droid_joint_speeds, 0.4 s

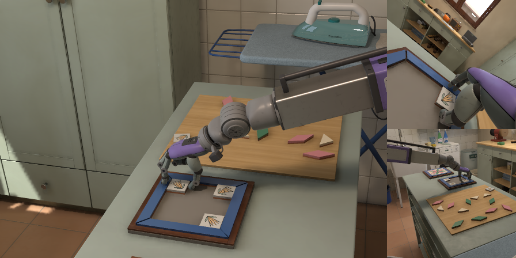R joints -16 73 180 -17 -28 23, 797 206 31, 16 2 -99, 98 9 16, 53, tips 14 12 122, 24 81 123, 6 80 123, -8 29 67, -17 31 59. Torso joints 706. Base. Camera 285 1260 814, 35 -80 -48, -92 -38 -4

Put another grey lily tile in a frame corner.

[0.00, 0.00, 0.007, 0.00, 0.00, -0.01, 0.43, 0.003, 0.001, 0.000, 0.000, 0.000, 0.000, 0.000, 0.000, 0.000, 0.000, 0.002, 0.008, -0.001, -0.001, 0.009, 0.000, 0.000, 0.000, 0.000]
